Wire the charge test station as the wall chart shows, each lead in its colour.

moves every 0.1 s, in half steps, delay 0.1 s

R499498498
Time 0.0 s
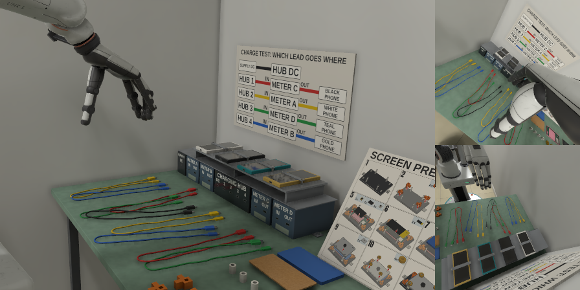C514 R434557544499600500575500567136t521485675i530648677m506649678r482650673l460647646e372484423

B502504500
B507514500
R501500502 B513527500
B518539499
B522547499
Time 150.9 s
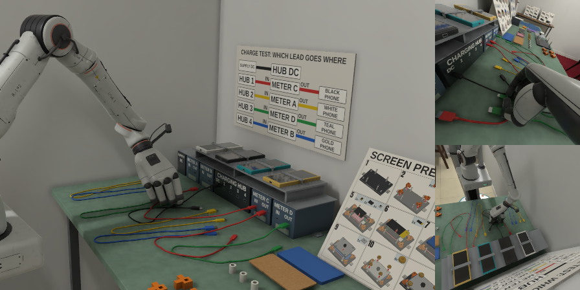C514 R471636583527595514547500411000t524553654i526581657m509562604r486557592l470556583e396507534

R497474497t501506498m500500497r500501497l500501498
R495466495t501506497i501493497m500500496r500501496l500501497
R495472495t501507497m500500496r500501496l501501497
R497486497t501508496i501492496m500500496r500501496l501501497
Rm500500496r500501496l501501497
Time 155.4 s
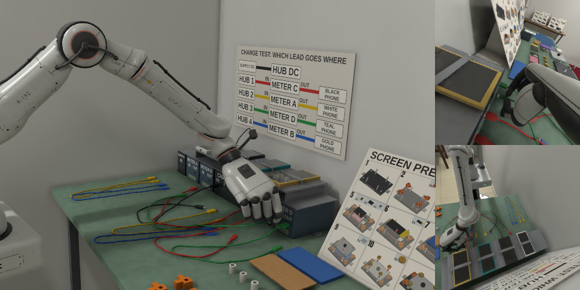C514 R539627534526595516551500414000t524553655i526580657m509564589r486561579l468559572e424511510

R501498504500504500500
hold
hold
hold
hold
R500496500i502491495
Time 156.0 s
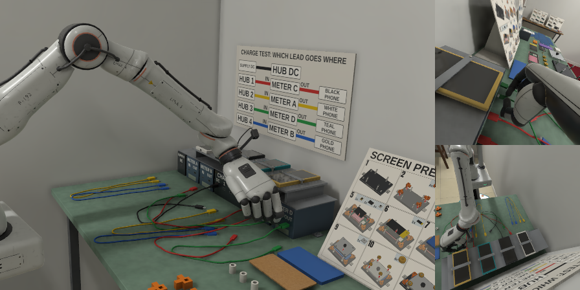C514 R540627535526595515550500413000t524553655i526580657m509564589r486561579l468559572e424512511

R502496501
R504498501t502509495
R505498503
R505498505
R505496505t502511495i502489494
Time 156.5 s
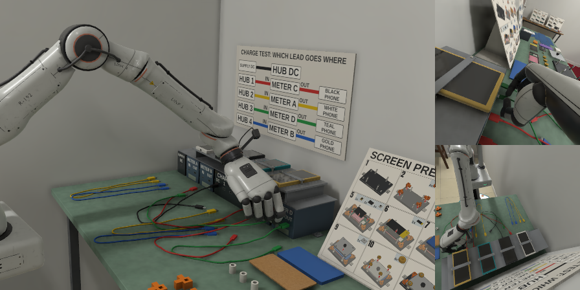C514 R540627535526595515550500413000t524553655i526580657m509564589r486561579l468559572e425512511

R508496506t502513494i502487493
R508496508t503515493i503485492
Rt504516492i503484491
Rt505518491i504482489
Rt506519490i504481488
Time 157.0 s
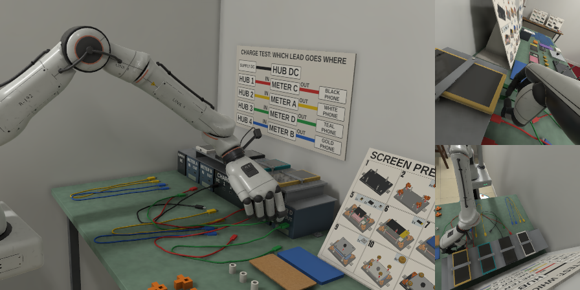C514 R541627536526595515549500413000t522553655i526580658m509564589r486561579l468559572e425513511

hold
hold
R504496507
R507496509
R507496510
R507496510
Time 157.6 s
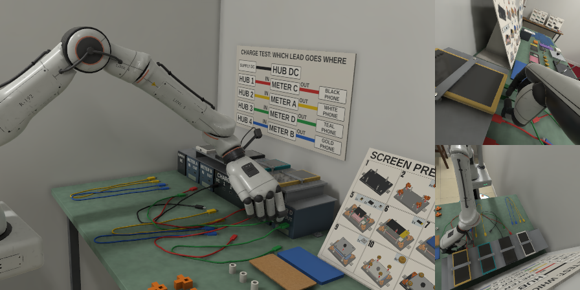C514 R542627536526595515549500413000t522553655i526580658m509564589r486561579l468559572e426513512

hold
hold
hold
hold
hold
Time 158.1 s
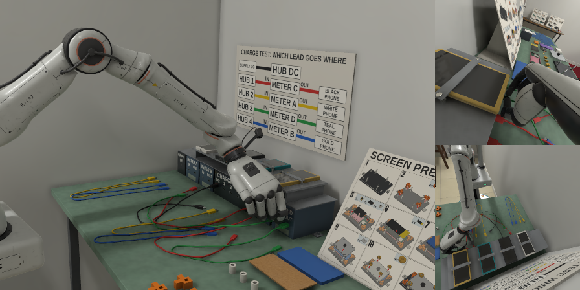C514 R542627537526595515549500413000t524553655i526580658m509564588r486561579l468559572e426514512

hold
hold
hold
R499496498t502512494i502488493
R499498496t500502499i500498499
Rt500499500i500501500
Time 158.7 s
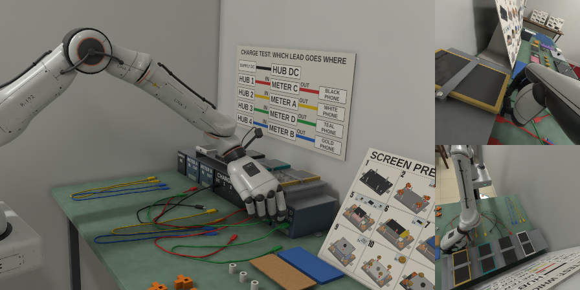C514 R543626537526595515550500413000t524553655i526580658m509564588r486561579l468559572e426514512

R496498495t500498500i500502500
R487500491500506500500t500497500i499503500
R478502488499510498500t500497500i499503500
R475504486499510498500t500496500i499505500m500499505r500498503l501498503
R475504486500510500500t501498499i500503499m500497510r500498505l501498504
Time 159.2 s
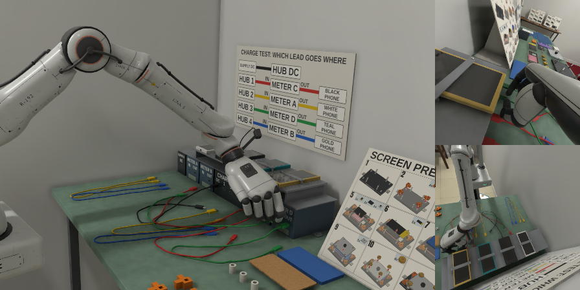C514 R540627535528595514546500411003t524549655i525583658m509564589r486561579l468559572e424512512

R485502492500506500500m500497510r500497510l501497508
Rm500498507l500500506
Rm500499505r500500505l501499503
Rm500500503r500500503l501500502
R498500499t500498501i500502500m500500503r500500503l501500502
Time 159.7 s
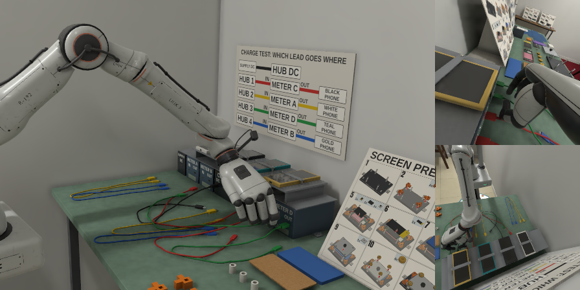C514 R537628533529595513542500409004t525548654i525586657m509560600r486558589l469557580e424512512

R501506502491502496500m500501503r500500503l501500502
R504510507481506493500t500498500r500500503l500500502
R506512513479506491500m500501502r500499502l500500502
R510510512483504492500l500500502
R511504511490502494500
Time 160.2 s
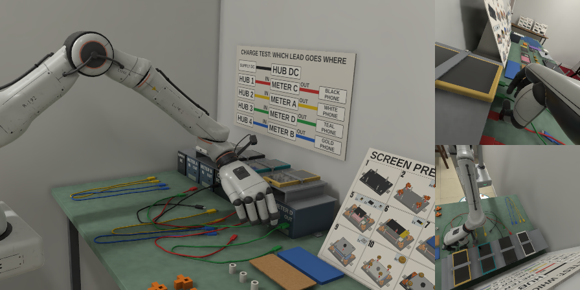C514 R538630534533594501539487409008t523546654i525588657m509561605r486557594l469556583e427518518

R513500509l501499501
R510500507t504498501
Rt506498501
Rt507497502
hold
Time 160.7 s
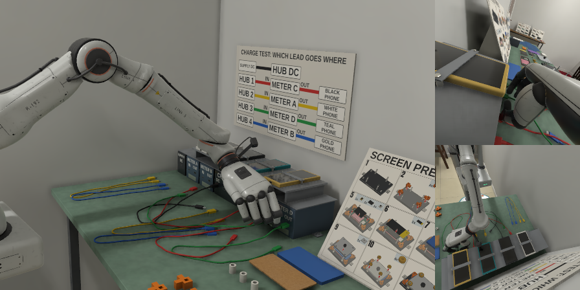C514 R540630536534594499539484409008t523546654i525588657m509561605r486557594l470555585e427520519

hold
R500498500
Rt501500500i499499499
Rt499505500i500494500
Rt499506500i500495500
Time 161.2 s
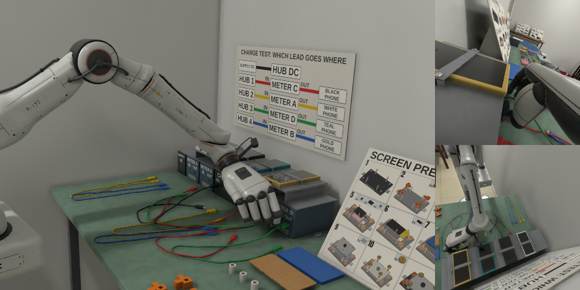C514 R541630536534594498539484409009t525545655i525588657m509561605r486557594l470555585e428520519

Rt499505500i500495500
Rt500503500i501494500
Rt501503500
Rt500499499i500499499
Rt500501498i500498498m500500499r500500499l500500499
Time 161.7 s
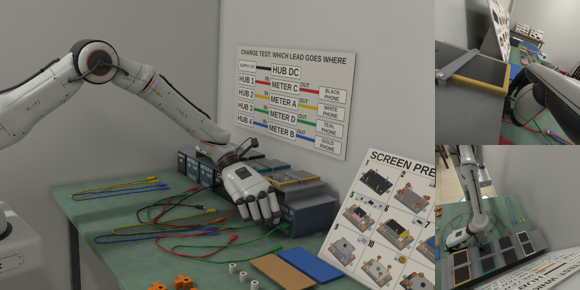C514 R541630536534594498539484409000t524550656i526581658m509561605r486557594l470555585e428521519

Rt501503497i501496497m500500496r500500496l501501496
Rt501504498m500499495
Rt501504499m500500495r500500496l501501496
Ri500497499m500500495r500500496l501501496
Rt501502500i500498500m500500496r500500496
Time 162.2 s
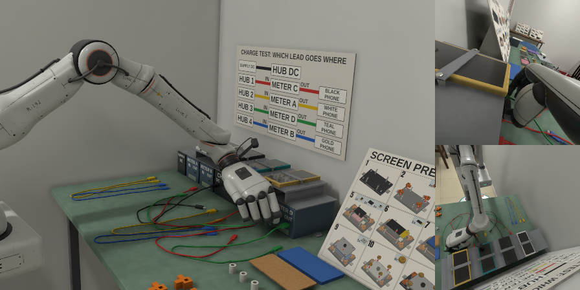C514 R541631536534594498539484409000t524550654i526580656m509561600r486557590l470556581e428521519

Rm500501496r500501496l500501497
Rt501504498i501496498m500501498
Rt501508497i501493496m500501498r500502498
Rt502512495i502489494m500501497r500502498l500501498
Rt501508497i501493496m500501496r499501497l500501497
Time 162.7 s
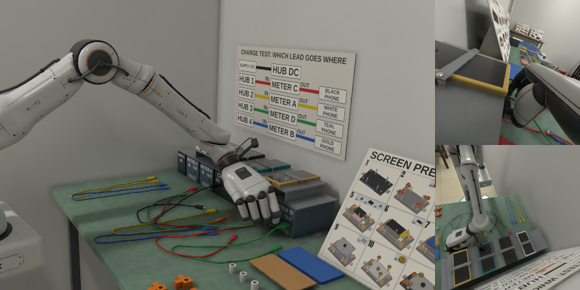C514 R541630536534594498539484409000t524551654i526580656m509562595r486558585l470558576e428521519

Rm500501496r499501496
Rl500501498
Rt502507497r500502498
R499498498499498502500
R502496499496494507500
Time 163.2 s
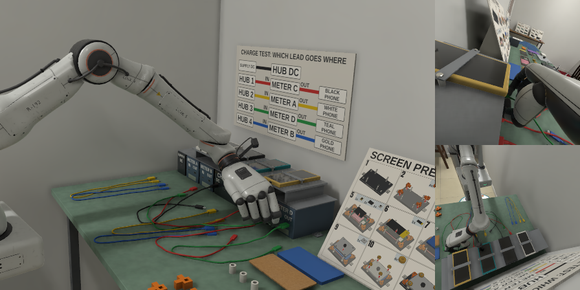C514 R541630536534594498539484409000t524552654i526580656m509564590r486560580l469560573e428521519

R504494499493492510500
R506494498493490510500i502492496m500500499r500501499
R506494500496492507500t502510495i502490495
R504496501t502512495i502489495
Rt502513494i502487493
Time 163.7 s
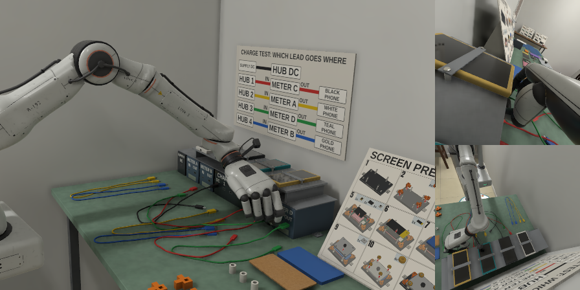C514 R541630535527596495546483413000t524552654i526580656m509564589r486561580l469560573e428521519

Rt503515493i503485492
Rt504516492i504484491
Ri503484491
Rt504516492i501482490
Rt504515493
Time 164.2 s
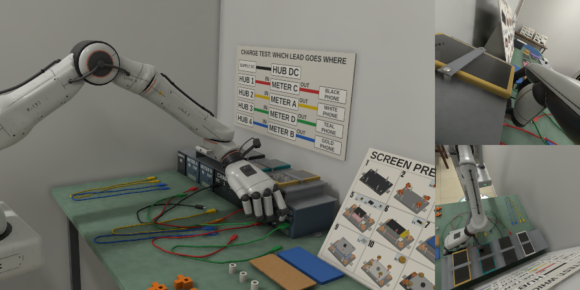C514 R541630535527596495546483413000t524553653i531580656m509564589r486561580l469560573e428521518

hold
hold
R501500502
R503500503
R506498507
R508498508
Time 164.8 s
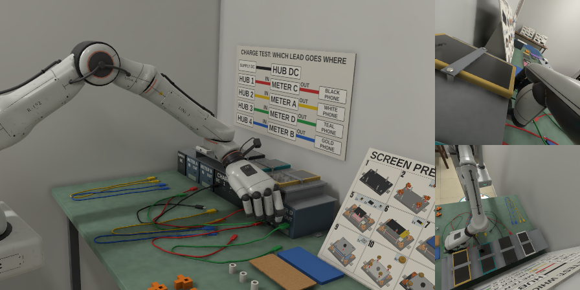C514 R541630536527596495546483413000t522553653i526580656m509564589r486561580l469560573e429522519

R511498509
R511498511
hold
hold
Rt503516493
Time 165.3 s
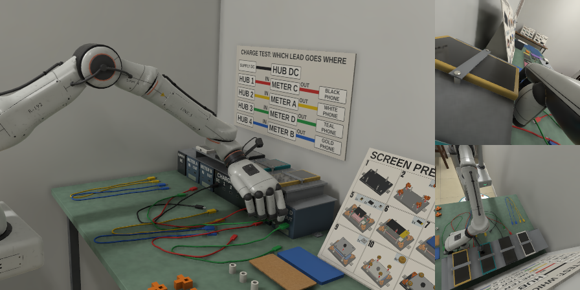C514 R543630537527596495546483413000t524553653i526580656m509564589r486561580l469560573e429523519

hold
Rt502515493i503483490
R502498501t501507497i501491496
R499500496t501500500i500499500
R498500494t501499500i500501500
Rt501499500i500502500
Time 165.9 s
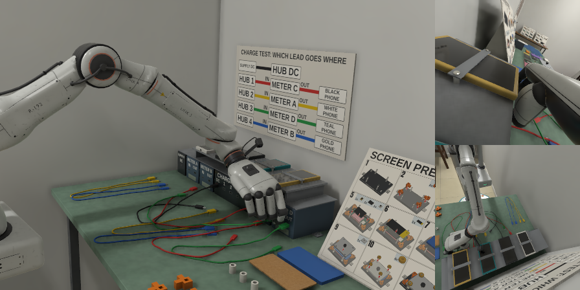C514 R543630537527596495546483413000t523552653i526581657m509564589r486561580l469560573e429523519

R492498492t500498499i500502499
R482498486t500497500i500503500
R477496484506500500500i500503500
R480494487516504500500i500501500
R485492490522506498500i499501500m500500502r500499501l500499501
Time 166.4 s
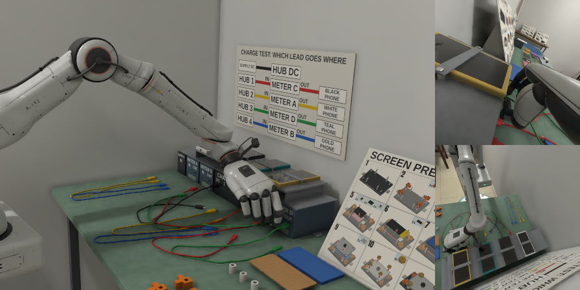C514 R540629534527596498546486412005t523548653i526585657m509564589r486561580l469560573e428519518

R489492491527506499500t501500501m500499508r500496504l501497504
R492492492521504500500i500501500m500499508r500497509l501496506
Rm499500509l501498507
Rm500500503r500499505
R499498498500500500500m500500503r500500503l501500502
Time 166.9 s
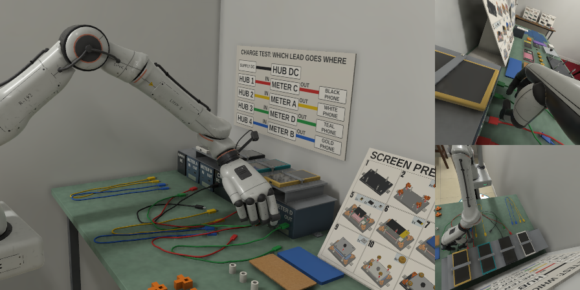C514 R538628534528595513542500409005t524548654i525586657m509563599r486558588l469556580e424512512

R499498498m500500503r500500503l501500502
Rr500500503l500500503
R498500501m500500503r500500503
R496502501i500499500m500499504l500500502
R496502499501502502500t500505501i500495500
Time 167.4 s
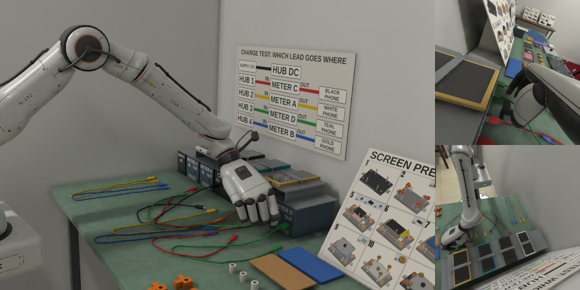C514 R538629534528595513542500409005t524548654i525586657m509562604r486557593l469556584e424513512

hold
R498498499500500500500t500504500i501494500
Rt500504500i501494500
Ri501494500
Rt500503500i500494500
